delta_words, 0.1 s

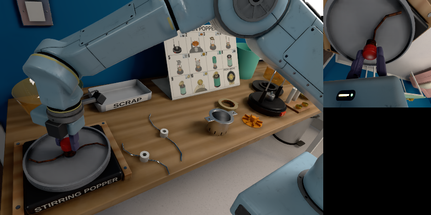R -169 356 328, 0 100 0, 96 0 -30, 30. Camera 440, 6 57 82, 99 -11 0

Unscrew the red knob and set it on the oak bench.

R right 1 away 7 ccw 26 close 30
